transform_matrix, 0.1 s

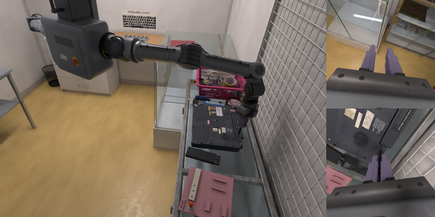R 206 -851 1082, 0 0 -100, 89 -45 0, 9. L 477 258 1164, 43 -61 -67, -82 -57 0, 26. Base. Camera -663 -917 1758, 68 42 -60, 53 -84 2
right matrix: 0.446 0.895 -0.004 0.206 0.895 -0.446 -0.003 -0.851 -0.004 -0.002 -1.000 1.082; gripper: 0.009
left matrix: 0.381 -0.820 0.427 0.477 -0.547 -0.572 -0.611 0.258 0.745 -0.001 -0.667 1.164; gripper: 0.026
base: 0.000 0.000 0.000

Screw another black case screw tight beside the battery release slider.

right matrix: 0.423 0.906 0.005 0.207 0.906 -0.423 0.000 -0.851 0.002 0.004 -1.000 1.084; gripper: 0.000
left matrix: 0.381 -0.820 0.427 0.477 -0.548 -0.572 -0.611 0.259 0.745 -0.001 -0.667 1.164
